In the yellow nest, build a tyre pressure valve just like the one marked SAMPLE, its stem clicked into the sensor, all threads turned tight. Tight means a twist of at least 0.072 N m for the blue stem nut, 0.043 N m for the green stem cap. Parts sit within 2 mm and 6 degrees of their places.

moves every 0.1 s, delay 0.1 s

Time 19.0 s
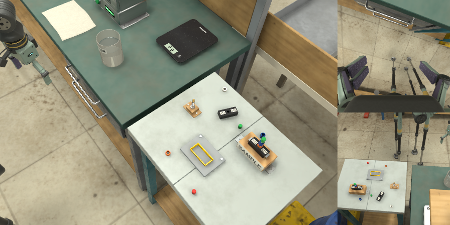C558 R390696413500600500580500440120e308657382

hold
B501498500
B505492500
B510485500
B515477499
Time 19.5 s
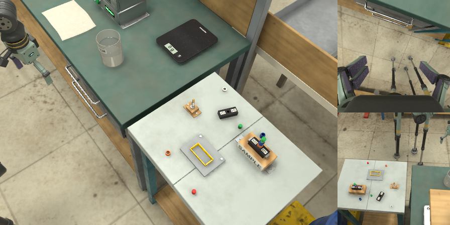C558 R392696413500600500580500441120e309657382

B519471499
B523466499
B525462499
B526460499
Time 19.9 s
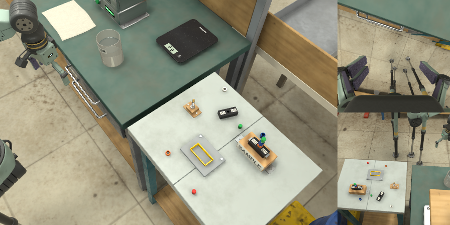C558 R410696412500600500580500440120e328657381

B526460499
B526461499
B524464499
B521468499
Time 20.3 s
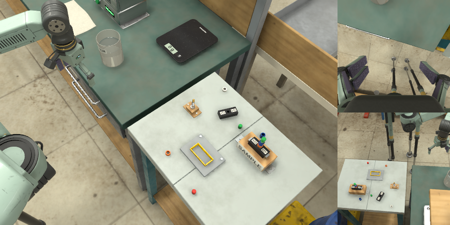C558 R428696411500600500580500440120e344657381

B517475500
B513481500
B508488500
hold
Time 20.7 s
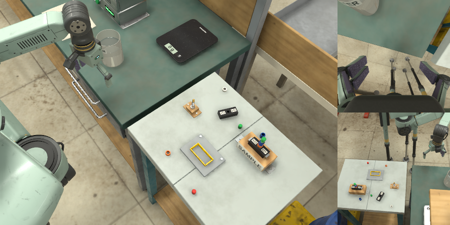C558 R441696410500600500580500440120e358657380

hold
hold
hold
hold
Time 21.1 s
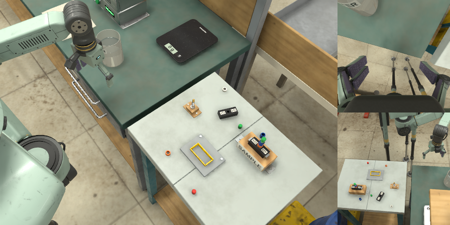C558 R441696410500600500580500440120e359657380

hold
R502499500500500500460
R512497498500502500460
R524494495500505500460
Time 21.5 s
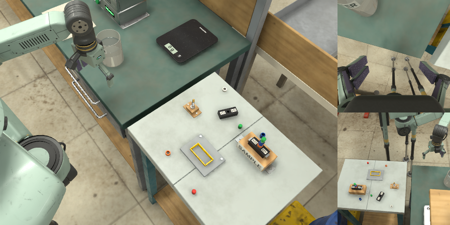C558 R442696410500600500580500440117e359657380

R539493492500508500460
R551494490500510500460e539486525
R556497490500510500460e544485525
R558498489500510500460e549496530
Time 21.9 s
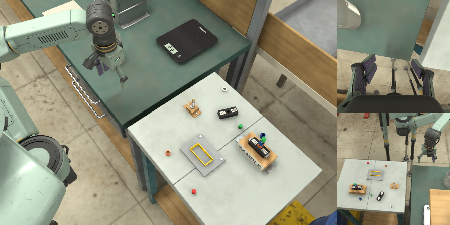C558 R460693406500600500572500431083e371653388

R557499489500510499467e552506532
R557500489500510499500e552504526
R557500489500510499500
R557500489501510499500
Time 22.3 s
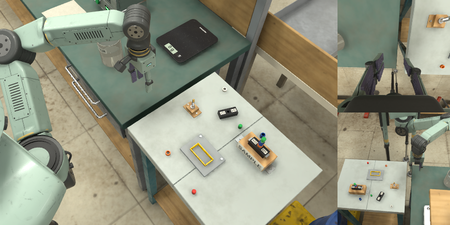C558 R484693401500600499561500421047e393652399

R557501489501510499500
R557502489500510499500
R556503489500510499500
R556503490500510499500
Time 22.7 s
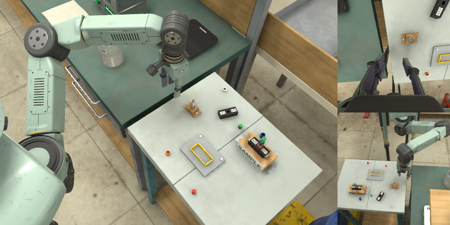C558 R511694395500600499547500412046e423652404

R557504490501510499500e555501495
R556506490501510499500e554502491
R557507489500510499500
R554509490500510499500
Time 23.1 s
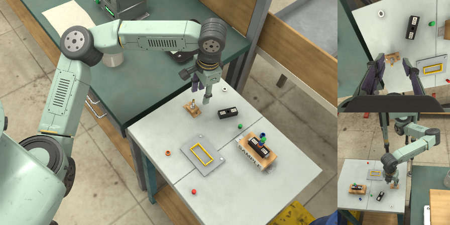C558 R532695391499600499535500406046e441652401

R546511492501508499500
R538513494501506499500
R523512497501504499500
R510509500
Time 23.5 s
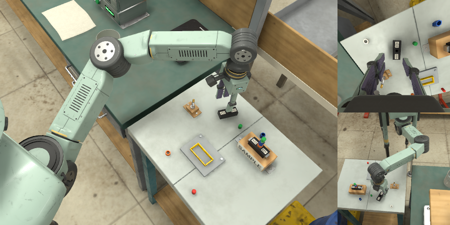C558 R551701386499600500524500403046e463658394

R502504501500500499500
hold
hold
hold
hold
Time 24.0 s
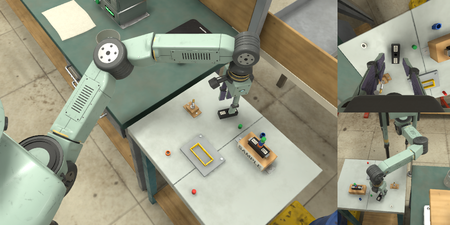C558 R551702387500600500524500403046e463658395

R503506498
R505512496500499500500
R505517497
R502518499
R500516500
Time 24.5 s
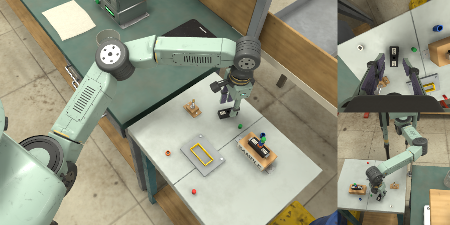C558 R553706386500600500525500403046e464660395

R499511500
R500507500
R500505500
hold
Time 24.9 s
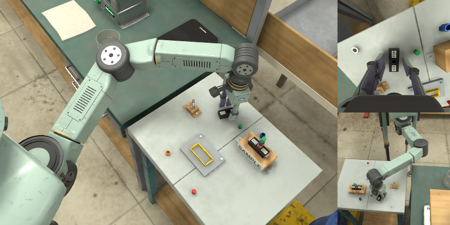C558 R553711385500600500525500403046e464662396

hold
R500500500500500500460
R500500500500500500460
R500500500500500500460
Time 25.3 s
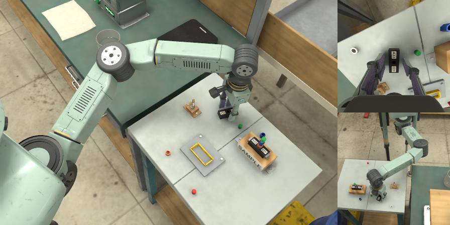C558 R553712385500600500525500403042e464663396

R500500500500500500461
hold
hold
hold
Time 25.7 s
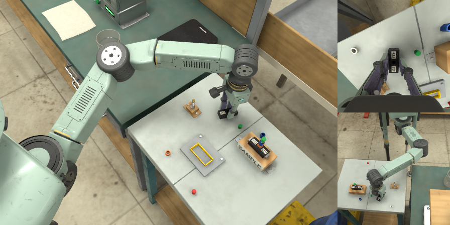C558 R553712385500600500525500403026e464663396

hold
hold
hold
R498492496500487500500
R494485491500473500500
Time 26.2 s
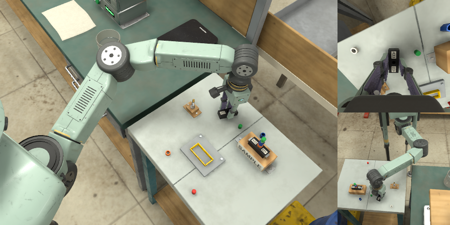C558 R552711385500600500531500405025e464662396

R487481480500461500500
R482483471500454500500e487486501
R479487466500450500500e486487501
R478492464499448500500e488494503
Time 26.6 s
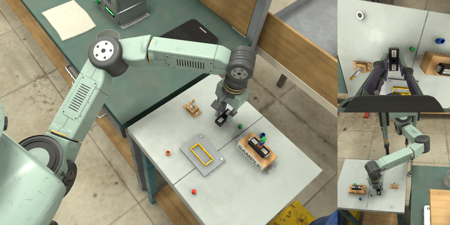C558 R547704376501600500576500435026e460657396

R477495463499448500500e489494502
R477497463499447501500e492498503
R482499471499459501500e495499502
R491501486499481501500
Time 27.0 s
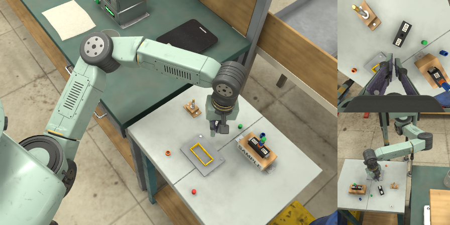C558 R536702360501600501600499509000e455654397

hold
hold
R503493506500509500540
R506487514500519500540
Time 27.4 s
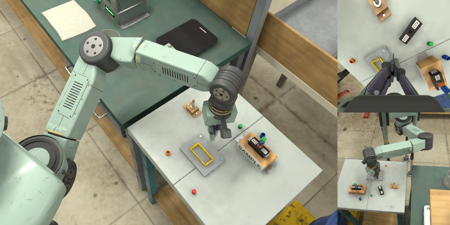C558 R536702359500600500599500511000e454654397

R511487526500528500540
R515493535500533500540
R516500536500531500534
R513505529500524500500
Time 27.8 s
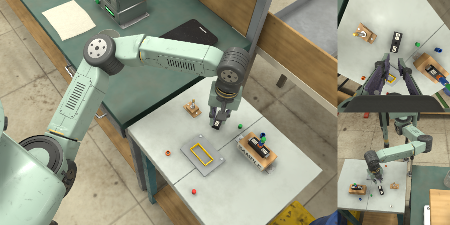C558 R541698371500600500595500470026e457657398

R508507518500514500500
R504506509
R501504503
hold
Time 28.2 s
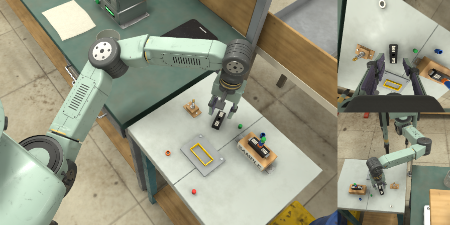C558 R544700378500600499589500454046e459661398

R500500500
hold
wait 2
R500506501
R500513501
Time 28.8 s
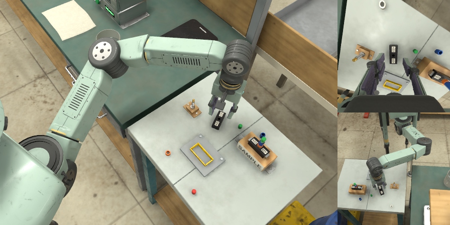C558 R544700378500600499589500455046e459661398

R500519501
R500520501
R500518500
R500513500
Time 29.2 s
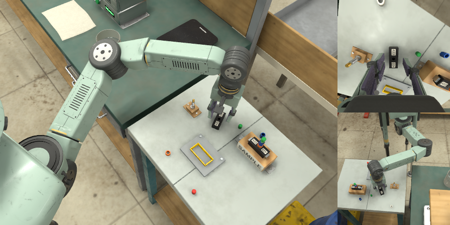C558 R544708379500600500589500455046e458665400

R500509500
R500506500
hold
hold
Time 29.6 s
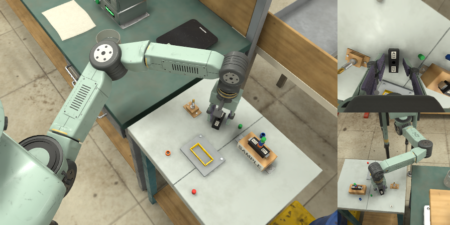C558 R544712378500600499589500455046e458666401

R500500500500500500460
R500500500500500500460
R500500500500500500460
R500500500500500500461
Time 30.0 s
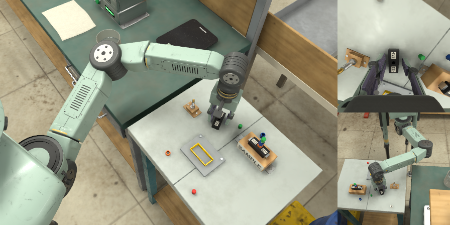C558 R544712378500600499589500455038e458666401

hold
hold
hold
hold
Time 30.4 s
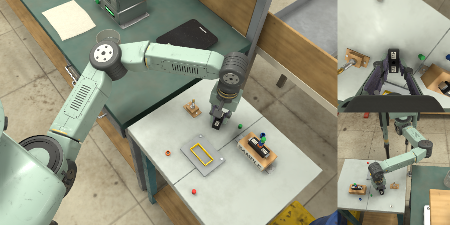C558 R544712378500600499589500455026e458666401

hold
hold
R497490494501489500500
R493481486501476500500
R486478472501464500500
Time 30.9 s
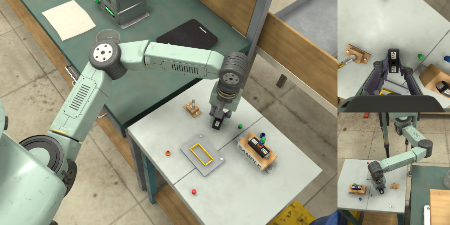C558 R543708376500600500595500470025e457663400

R479481460500456500500
R476488452500453500500
R475494451499454500500e495489497
R478500458499461501500e500500500
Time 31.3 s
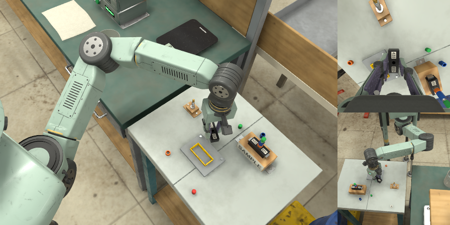C558 R535703360500600502596499526025e454655398

R483505466498469501500e504507502
R489506477499483500500e504508502
R493507486499494500500
R496505493
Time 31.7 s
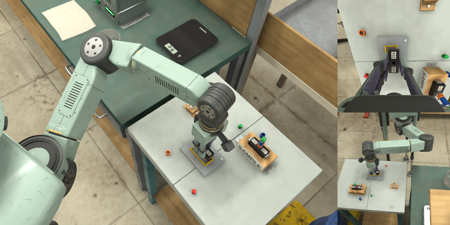C558 R528704347500600501580499559025e455656398

R499503498
R500501499500500500500
hold
hold
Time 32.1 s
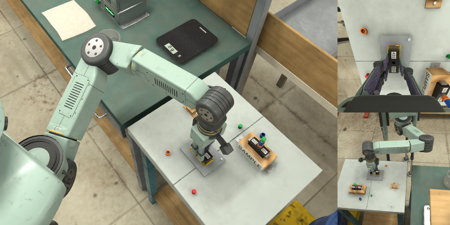C558 R527705346500600500580500560025e455657399

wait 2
R500501502
R499501502500499500500
R499502502
R500503501
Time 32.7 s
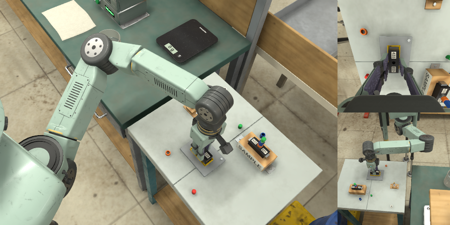C558 R527706347500600500580500560025e454657399

R500505500
R500506499
R500506500
R500506500
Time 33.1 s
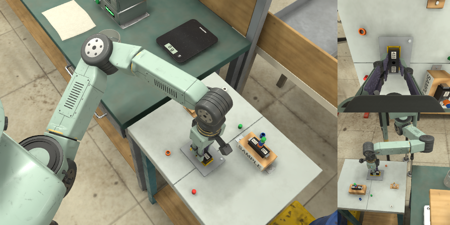C558 R527708347500600500580500560025e454658399

R500505500
R500503500
R500502500
hold
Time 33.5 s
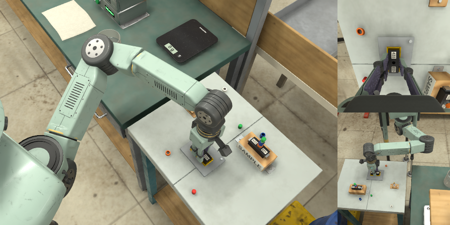C558 R527710347500600500580500560025e454659400

hold
R500501500500500501510
hold
hold
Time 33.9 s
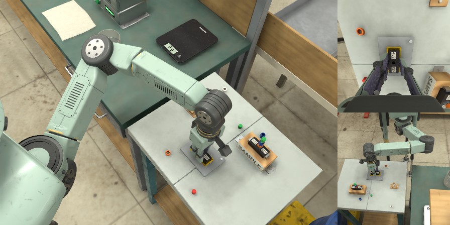C558 R527710347499600500580501560029e454659400

hold
hold
hold
R500493500500500499490
R500484502
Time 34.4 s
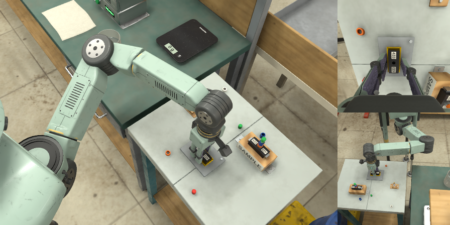C558 R527710347499600500580501560036e455659400

R499475508501500499500
R498472516
R496474530500500500500
R494478543
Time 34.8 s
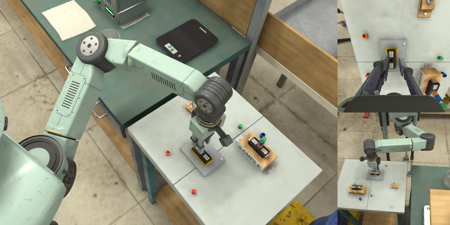C558 R527699352501600501580499560026e452656399

R493484549
R492490551
R493496551
R493500552
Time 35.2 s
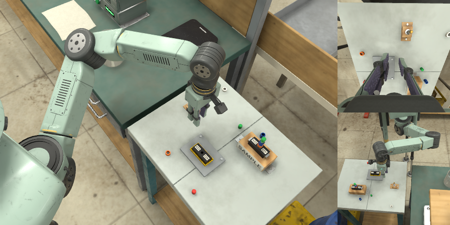C558 R524693373501600500580500560026e443656402

R494503544
R495505536
R497507522
R499507510
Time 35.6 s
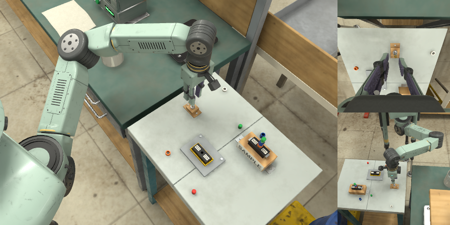C558 R522695390500600500580500560026e437659405

R500504504
hold
hold
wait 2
R500507499
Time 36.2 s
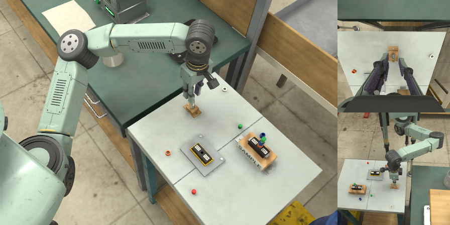C558 R522696392501600500580499560026e436660406

R499514499
R499520500
R500522500
R500520500
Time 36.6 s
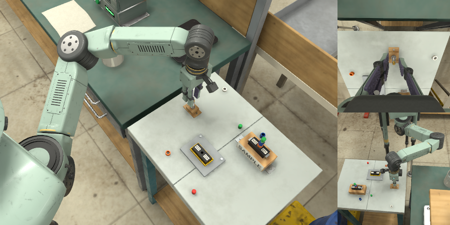C558 R521701392500600501580499560026e435663407

R500515500
R500510500
R500506500
hold
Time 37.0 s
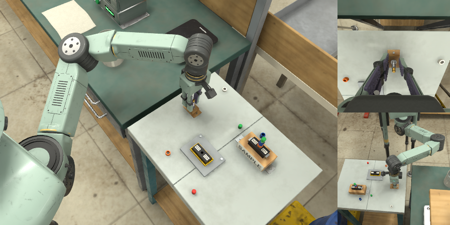C558 R522708392501600500580499560026e435666408

hold
R500500499500500500474
hold
hold
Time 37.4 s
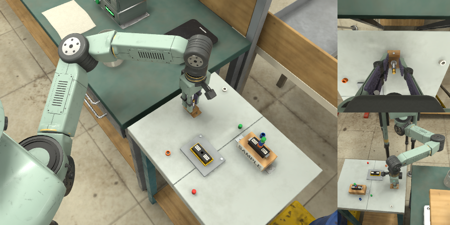C558 R522709392501600500580499560024e434666408

hold
hold
hold
hold
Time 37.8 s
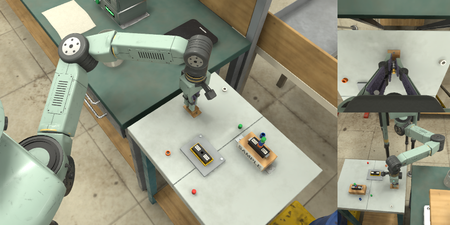C558 R522709391501600500580499560008e434666408

hold
R500490500
R500481499499500501500
R502478489
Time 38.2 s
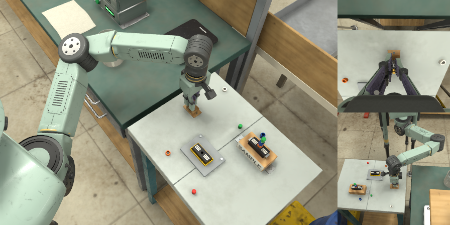C558 R522707391500600500580499560008e435666408

R503482477
R504488466501500500500
R505492458
R506496455
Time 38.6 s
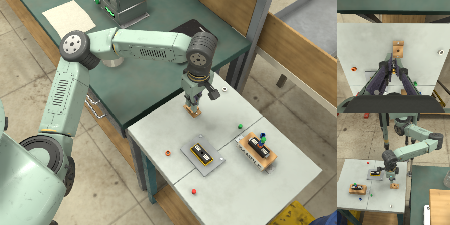C558 R522700383500600500580500560008e438661406

R506498455
R506500454
R506502455
R505504461
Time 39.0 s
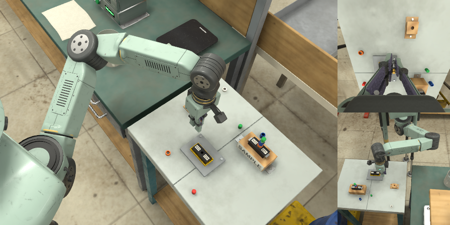C558 R525699363500600501580500560008e446657402

R504505468
R503505479
R502506486
R501505493
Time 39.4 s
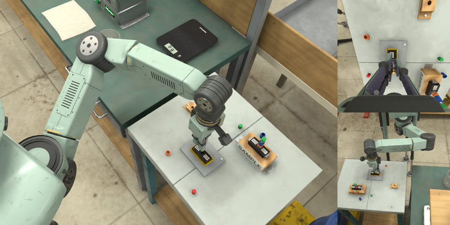C558 R526701350500600501580500560008e452656399

R500503498
hold
hold
hold
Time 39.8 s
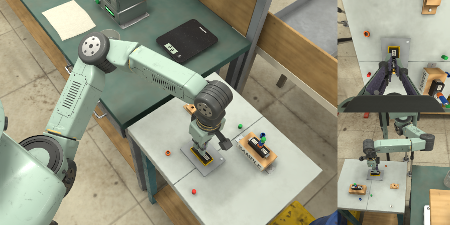C558 R526702348500600500580500560008e453656399

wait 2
R500502500
R500504500
R500505500
R500505500
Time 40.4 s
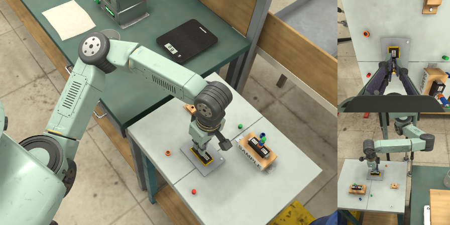C558 R526703348500600500580500560008e453656399

R500505500
R500506500
R500505500
R500503500
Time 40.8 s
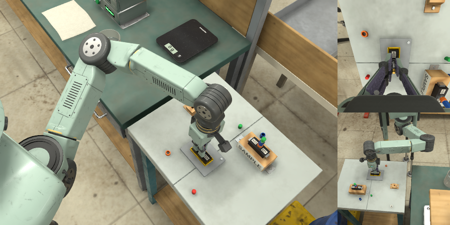C558 R526706348500600500580500560008e453657399

hold
R500501500
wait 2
R500505500
R500508500
R500512500
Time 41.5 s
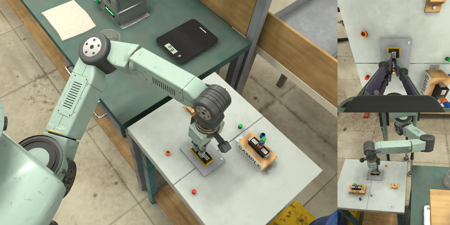C558 R526706348500600500580500560008e453658400

R500514500
R500513500
hold
R500508501
R500503500
